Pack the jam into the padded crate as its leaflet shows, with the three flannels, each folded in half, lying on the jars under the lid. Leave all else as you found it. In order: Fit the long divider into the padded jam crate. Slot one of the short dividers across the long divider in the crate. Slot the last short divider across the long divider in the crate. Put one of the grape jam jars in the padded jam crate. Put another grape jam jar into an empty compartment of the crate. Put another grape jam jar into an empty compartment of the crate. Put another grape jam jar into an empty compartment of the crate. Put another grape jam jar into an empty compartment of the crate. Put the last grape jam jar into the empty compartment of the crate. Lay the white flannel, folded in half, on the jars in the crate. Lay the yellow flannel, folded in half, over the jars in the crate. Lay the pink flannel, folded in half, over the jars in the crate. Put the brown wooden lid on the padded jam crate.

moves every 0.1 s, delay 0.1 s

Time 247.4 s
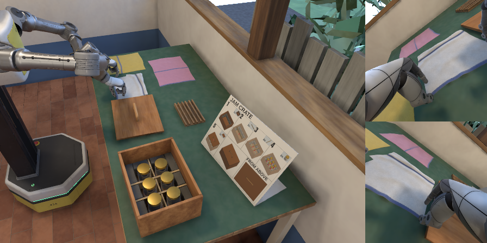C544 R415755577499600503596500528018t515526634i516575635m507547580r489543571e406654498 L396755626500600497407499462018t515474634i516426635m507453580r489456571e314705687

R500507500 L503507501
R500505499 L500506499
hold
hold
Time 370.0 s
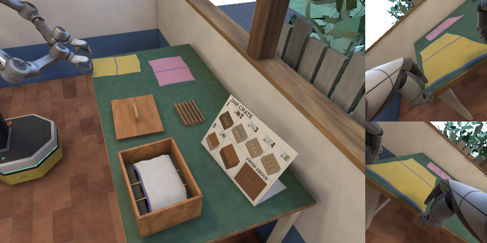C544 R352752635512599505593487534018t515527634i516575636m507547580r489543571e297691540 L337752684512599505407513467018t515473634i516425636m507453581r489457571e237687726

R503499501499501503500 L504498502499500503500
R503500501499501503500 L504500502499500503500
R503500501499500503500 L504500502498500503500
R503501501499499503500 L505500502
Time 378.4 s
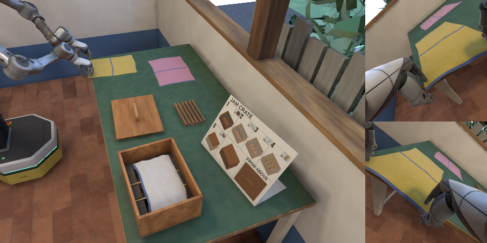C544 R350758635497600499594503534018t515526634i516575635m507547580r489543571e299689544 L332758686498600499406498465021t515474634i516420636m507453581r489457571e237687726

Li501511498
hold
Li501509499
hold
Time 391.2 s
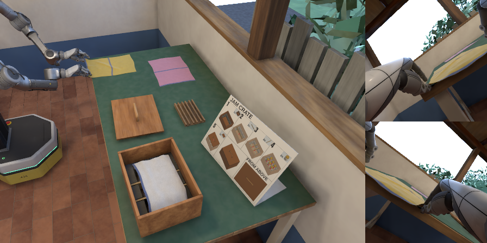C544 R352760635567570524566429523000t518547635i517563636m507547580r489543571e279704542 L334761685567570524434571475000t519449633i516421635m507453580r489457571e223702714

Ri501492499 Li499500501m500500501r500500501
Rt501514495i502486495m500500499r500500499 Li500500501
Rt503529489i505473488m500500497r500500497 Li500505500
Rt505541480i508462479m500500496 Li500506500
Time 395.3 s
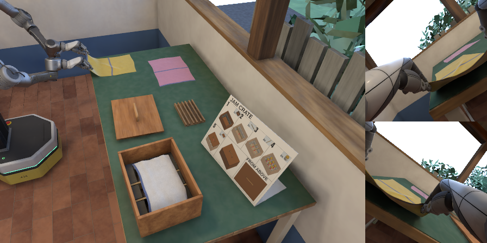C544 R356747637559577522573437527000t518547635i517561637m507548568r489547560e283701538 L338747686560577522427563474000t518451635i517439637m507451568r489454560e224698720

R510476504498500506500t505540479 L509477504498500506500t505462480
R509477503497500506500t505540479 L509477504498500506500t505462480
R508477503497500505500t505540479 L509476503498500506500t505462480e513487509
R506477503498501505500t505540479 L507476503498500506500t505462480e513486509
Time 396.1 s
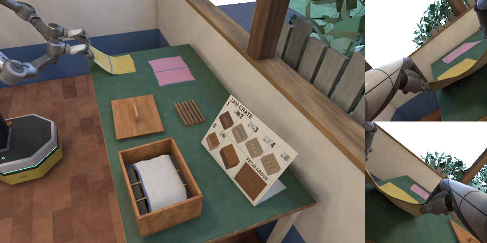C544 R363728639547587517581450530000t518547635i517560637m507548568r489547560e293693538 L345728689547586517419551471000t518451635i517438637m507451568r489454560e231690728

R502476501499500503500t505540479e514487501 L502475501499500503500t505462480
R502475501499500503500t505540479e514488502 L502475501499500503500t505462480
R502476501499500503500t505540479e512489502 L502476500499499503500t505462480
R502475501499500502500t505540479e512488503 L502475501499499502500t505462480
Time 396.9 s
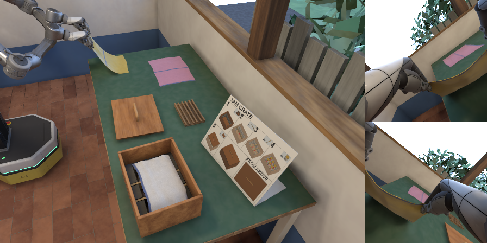C544 R365708640540591514585458531000t518547635i517560637m507548568r489547560e303684538 L347709689540591514415542469000t518451635i517438637m507451568r489454560e237681733

R502476501499500503500t505540479 L502475500500500503500t505462480e512486505
R502475500499501503500t505540479 L502475501499500503500t505462480e510486504
R501475500499500502500t505540479 L501475501499500503500t505462480e510486504
R501475501499500502500t505540479 L501475501499500503500t505462480e511486503
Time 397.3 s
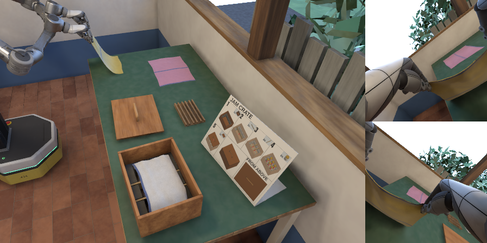C544 R366698640536592513587462531000t518547635i517560637m507548568r489547560e308679539 L348698690536592513413539469000t518451635i517439637m507451568r489454560e242675735

R502476501499500503500t505540479 L501476500499500503500t505462480e511486503
R502475501499500503500t505540479 L502475501499500503500t505462480e511485502
R502475501498500503500t505540479 L502475501499500503500t505462480e511485502
R502475501498500503500t505540479 L502475501499500502500t505462480e511485502
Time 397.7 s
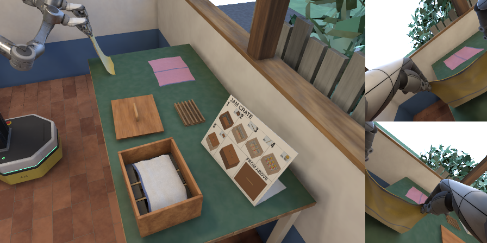C544 R367689641533594512588465532000t518547635i517560637m507548568r489547560e312673541 L349689690532594512411534469000t518451635i517439637m507451568r489454560e246669736

R501475501499500503500t505540479 L502475501499500502500t505462480
R501475501499500502500t505540479 L501475500499500503500t505462480
R501475500499500502500t505540479 L501475500t505462480
R500475500t505540479e509484505 L500475500t505462480
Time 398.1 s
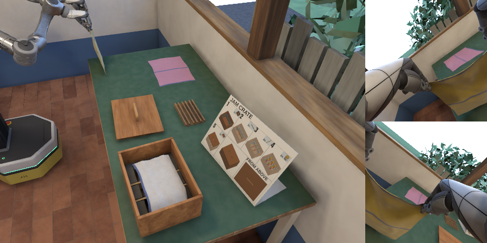C544 R368679641529595510589469533000t518547635i517560637m507548568r489547560e316667543 L350678690529595511410531468000t518451635i517439636m507451568r489454560e250663737

R499475500t505540479e509483504 L499475500500499501500t505462480
R499475500t505540479e508486505 L499475500t505462480
R499476500t505540479e507488506 L499476499t505462480
R499476500t505540479 L499476499t505462480
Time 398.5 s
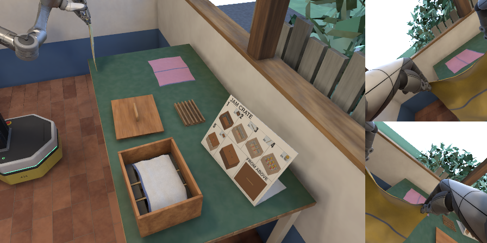C544 R368669641528595510590470533000t518547635i517560637m507548568r489547560e320661545 L350669691528595511410530468000t518451635i517438637m507451568r489454560e253657737

R499475500t505540479 L499475500t505462480
R499475499t505540479 L499475500t505462480
R498475499t505540479 L498475499t505462480e506484502
R498475500t505540479 L498476499t505462480
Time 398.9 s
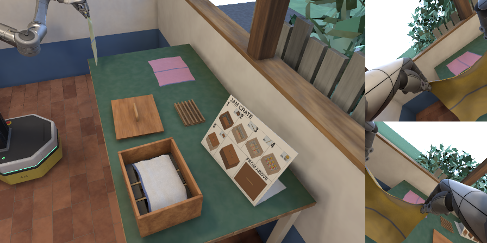C544 R368659641528595510590470533000t518547635i517560637m507548568r489547560e322656546 L350658690528595511410530468000t518451635i517438637m507451568r489454560e256652737

R498476500t505540479 L499475500t505462480
R499476500t505540479 L499475500t505462480
R499475500t505540479 L499475500t505462480
R499476500t505540479 L498477499t505462480
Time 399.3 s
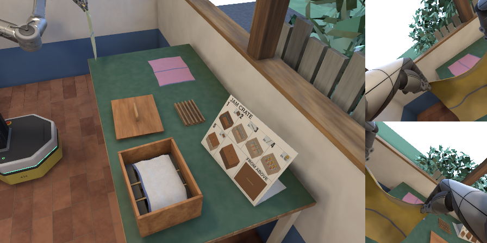C544 R368649641528595510590470533000t518547635i517560637m507548568r489547560e325650549 L350649690528596511410530468000t518451635i517438637m507451568r489454560e259646738

R499478500t505540479 L499477499t505462480
R498480499t505540479e504486503 L499480500t505462480
R498484499t505540479 L498484500t505462480
R498488500t505540479 L498489499t505462480
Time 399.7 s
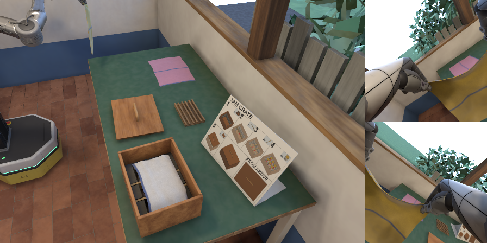C544 R368640641528595510590470533000t518547635i517560637m507548568r489547560e327645550 L350640690528596511410530468000t518451635i517438637m507451568r489454560e261640737

R499494500t505540479 L499494499t505462480
Rt505540479 L499497500t505462480
Rt505540479 Lt505462480
Rt505540479 Lt505462480
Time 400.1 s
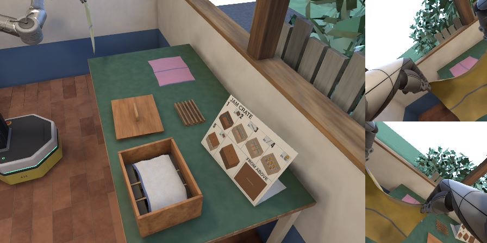C544 R368638641528595510590470533000t518547635i517560637m507548568r489547560e327643551 L350638690528596511410530468000t518451635i517438637m507451568r489454560e262639737

Rt505540479 Lt505462480
Rt505540479 Lt505462480
Rt505540479 L498499499t505462480
Rt505540479 Lt505462480
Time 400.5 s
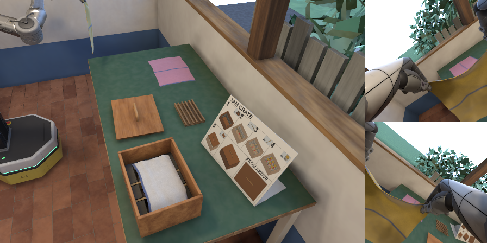C544 R368638641528595510590470533000t518547635i517560637m507548568r489547560e327643551 L350638690528595511410530468000t518451635i517438637m507451568r489454560e262639737

Rt505540479 Lt505462480
Rt505540479 Lt505462480
Rt505540479 Lt505462480
Rt505540479 Lt505462480
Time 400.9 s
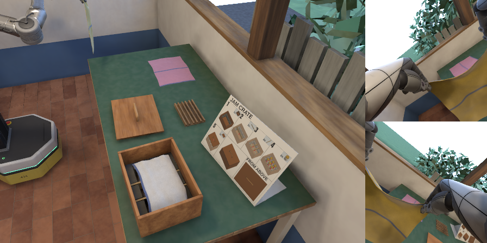C544 R368638641528595510590470533000t518547635i517560637m507548568r489547560e327643551 L350638690528595511410530468000t518451635i517438637m507451568r489454560e262639737

Rt505540479 Lt505462480
Rt505540479 Lt505462480
Rt505540479 Lt505462480
Rt505540479 Lt505462480
Rt505540479 Lt505462480
Rt505540479 Lt505462480
Rt505540479 Lt505462480 B500498500
Rt505540479 Lt505462480 B500495500
Rt505540479 Lt505462480 B501490500
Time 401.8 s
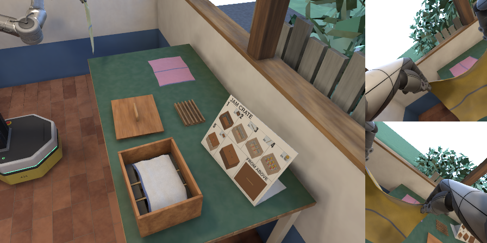C544 R368638641528595510590470533000t518547635i517560637m507548568r489547560e327643551 L350638690528595511410530468000t518451635i517438637m507451568r489454560e262639737

Rt505540479 Lt505462480 B501486500
Rt505540479 Lt505462480 B501482500
Rt505540479 Lt505462480 B502478500
Rt505540479 Lt505462480 B502473501
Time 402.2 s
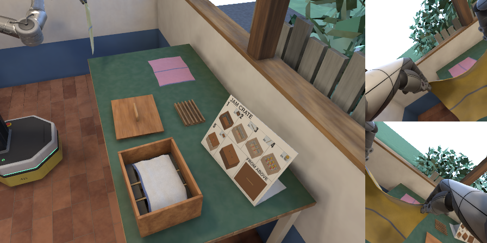C544 R370638636528595510590470533000t518547635i517560637m507548568r489547560e329643546 L352638685528596511410530468000t518451635i517438637m507451568r489454560e264639732

Rt505540479 Lt505462480 B502469501
Rt505540479 Lt505462480 B502465500
Rt505540479 Lt505462480 B503462500
Rt505540479 Lt505462480 B503458501
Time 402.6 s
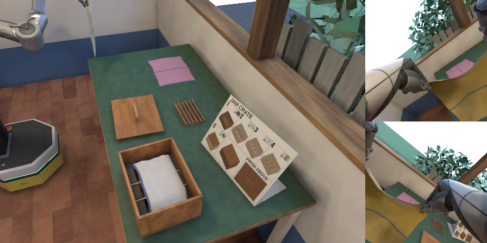C544 R375638625528595510590470533000t518547635i517560637m507548568r489547560e335643534 L357638674528595511410530467000t518451635i517438637m507451568r489454560e269639720

Rt505540479 Lt505462480 B503454501
Rt505540479 Lt505462480 B503451500
Rt505540479 L499499498t505462480 B504447500
Rt505540479 Lt505462480 B504444501
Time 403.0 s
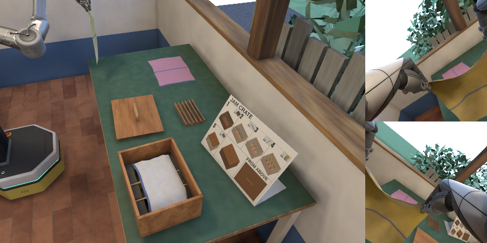C544 R383638608528595510589470533000t518547635i517560637m507548568r489547560e343643517 L365638657528596511410530467000t518451635i517439637m507451568r489454560e277639703

Rt505540479 Lt505462480 B504442501
Rt505540479 Lt505462480 B504439500
Rt505540479 Lt505462480 B505436500
Rt505540479 Lt505462480 B505433501
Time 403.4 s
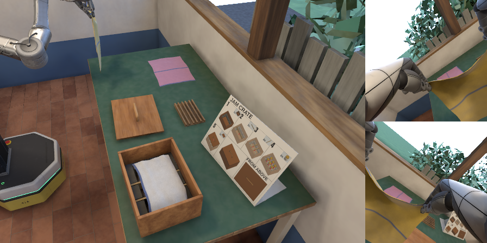C544 R393638586528595510589470533000t518547635i517560637m507548568r489547560e353643495 L375638635528596511410530467000t518451635i517439637m507451568r489454560e287639681

Rt505540479 Lt505462480 B505432501
Rt505540479 Lt505462480 B505430501
Rt505540479 Lt505462480 B505428501
Rt505540479 Lt505462480 B505426501
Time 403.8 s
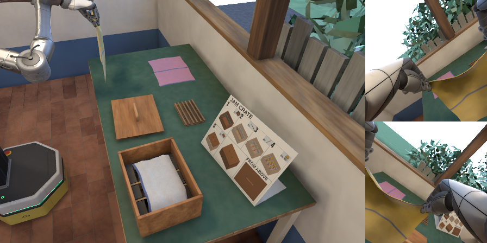C544 R406638560528595510589470534000t518547635i517560637m507548568r489547560e365643469 L387638609528596511410530467000t518451635i517439636m507451568r489454560e299639655

Rt505540479 Lt505462480 B505425501
Rt505540479 Lt505462480 B505424501
Rt505540479 Lt505462480 B505424501
Rt505540479 Lt505462480 B505423501
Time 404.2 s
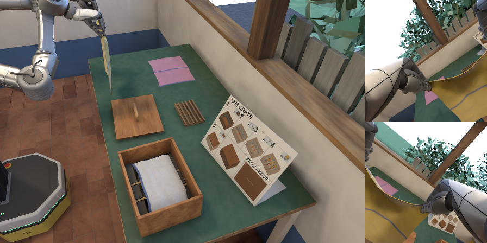C544 R419638532528595510589470534000t518547635i517560637m507548568r489547560e379643441 L400638580528595511411530467000t518451635i517439636m507451568r489454560e312639626

Rt505540479 Lt505462480 B505423501
Rt505540479 Lt505462480 B506422501
Rt505540479 Lt505462480 B506423500
Rt505540479 Lt505462480 B505423500
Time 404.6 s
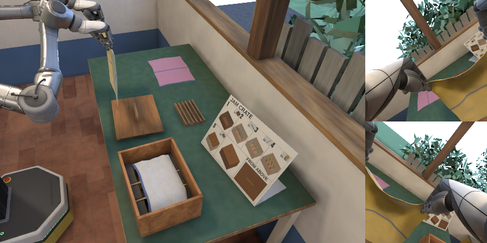C544 R432638502528595510589470534000t518547635i517560637m507548568r489547560e393643411 L413638551528595511411530466000t518451635i517439636m507451568r489454560e325639597

Rt505540479 Lt505462480 B505424501
Rt505540479 Lt505462480 B505425501
Rt505540479 Lt505462480 B505426501
Rt505540479 Lt505462480 B505427501
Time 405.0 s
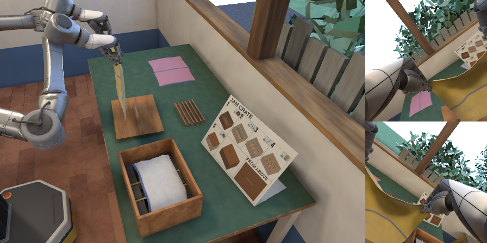C544 R446638473528595511589470534000t518547635i517560637m507548568r489547560e407643382 L427638522528595511411530466000t518451635i517439636m507451568r489454560e339639567

Rt505540479 Lt505462480 B505429501
Rt505540479 Lt505462480 B505431501
Rt505540479 Lt505462480 B505433501
Rt505540479 Lt505462480 B505435501
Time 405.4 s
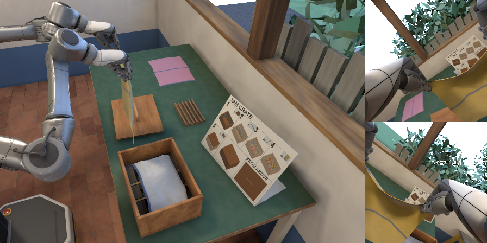C544 R459638446528595511589470535000t518547635i517560637m507548568r489547560e420643355 L440638495527595511411530466000t518451635i517439636m507451568r489454560e351639540

Rt505540479 Lt505462480 B504437500
Rt505540479 Lt505462480 B504440500
Rt505540479 Lt505462480 B504443501
Rt505540479 Lt505462480 B504446501
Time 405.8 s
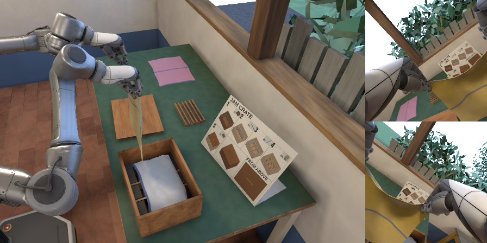C544 R471638422528595511589470535000t518547635i517560637m507548568r489547560e431643331 L451638471527596511411530466000t518451635i517439636m507451568r489454560e363639516

Rt505540479 Lt505462480 B503449500
Rt505540479 Lt505462480 B503453500
Rt505540479 Lt505462480 B503456501
Rt505540479 Lt505462480 B503460501
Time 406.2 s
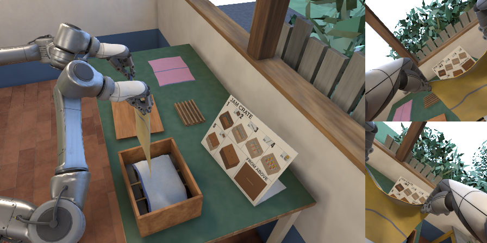C544 R480638403528595511589470535000t518547635i517560637m507548568r489547560e441643312 L461638451527596511411530466000t518451635i517439636m507451568r489454560e372639496

Rt505540479 Lt505462480 B503464501
Rt505540479 Lt505462480 B502468500
Rt505540479 Lt505462480 B502471500
Rt505540479 Lt505462480 B502475500
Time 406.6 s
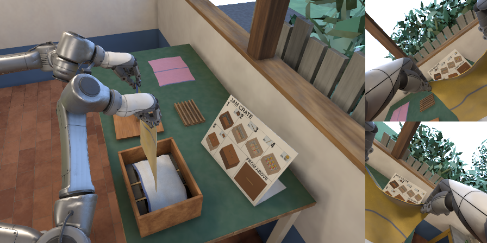C544 R487638389528595511589470535000t518547635i517560637m507548568r489547560e448643298 L467638437527596511411530466000t518451635i517439636m507451568r489454560e378639482

Rt505540479 Lt505462480 B502479500
Rt505540479 Lt505462480 B501484500
Rt505540479 Lt505462480 B501488500
Rt505540479 Lt505462480 B500493500
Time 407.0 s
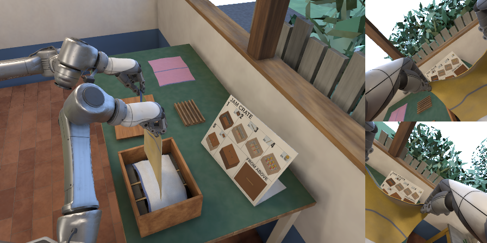C544 R491638380528595511589470535000t518547635i517560637m507548568r489547560e452643290 L472638429527596512411530466000t518451635i517439636m507451568r489454560e382639474

Rt505540479 Lt505462480 B500497501
Rt505540479 Lt505462480
Rt505540479 Lt505462480
Rt505540479 Lt505462480
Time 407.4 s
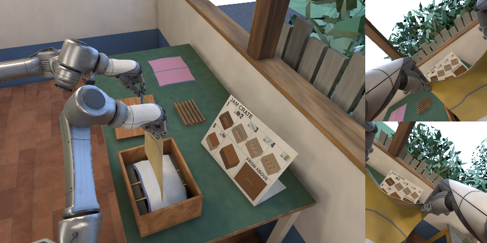C544 R491638379528595511589470535000t518547635i517560637m507548568r489547560e453643288 L472638428527595511411530465000t518451635i517439636m507451568r489454560e383639473

Rt505540479 Lt505462480
Rt505540479 Lt505462480
Rt505540479 Lt505462480
Rt505540479 Lt505462480
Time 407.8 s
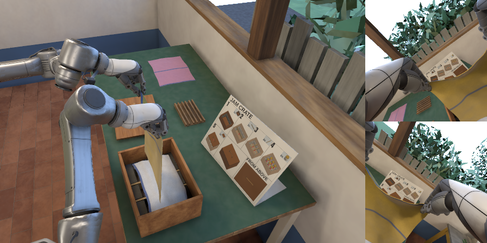C544 R491638379528595511589470535000t518547635i517560637m507548568r489547560e453643288 L472638428527596511411530465000t518451635i517439636m507451568r489454560e383639473

Rt505540479 Lt505462480
Rt505540479 Lt505462480
Rt505540479 Lt505462480
Rt505540479 Lt505462480
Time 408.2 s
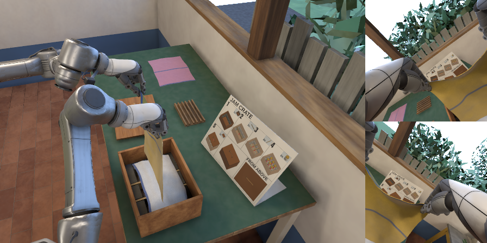C544 R491638379528595511589470535000t518547635i517560637m507548568r489547560e453643288 L472638428527595511411530465000t518451635i517439636m507451568r489454560e383639473

Rt505540479 Lt505462480
Rt505540479 Lt505462480
Rt505540479 Lt505462480
Rt505540479 Lt505462480
Rt505540479 Lt505462480
Rt505540479 Lt505462480
Rt505540479 Lt505462480
Rt505540479 Lt505462480
Rt505540479 Lt505462480
Rt505540479 Lt505462480
Rt505540479 Lt505462480
Rt505540479 Lt505462480
Rt505540479 Lt505462480
Rt505540479 Lt505462480
Rt505540479 Lt505462480
